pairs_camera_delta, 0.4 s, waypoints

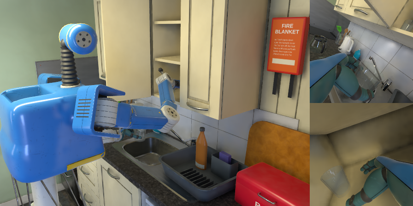R 123 -93 1672, -15 25 96, 98 -7 17, 86, tips 15 -4 125, 21 97 126, 4 97 125. L -99 192 1622, 92 26 28, 21 27 -94, 62, tips 15 -8 124, 21 -86 125, 4 -85 125. Base. Camera 1766, -2 -96 -28

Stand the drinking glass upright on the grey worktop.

R: position x=-9 y=-8 z=+48 rotation rx=-0.3 ry=-5.4 rz=-1.4 grip=+1 thumb thumb_x=+0 thumb_y=+0 thumb_z=+0 index index_x=+0 index_y=+0 index_z=+0 middle middle_x=+0 middle_y=+0 middle_z=+0 | L: position x=+0 y=+0 z=+0 rotation rx=+0.1 ry=+0.0 rz=+0.0 grip=-15 thumb thumb_x=+3 thumb_y=-20 thumb_z=-2 index index_x=+0 index_y=+13 index_z=-1 middle middle_x=+0 middle_y=+7 middle_z=-1 | base forward=+0 left=+0 turn_left=+0.0
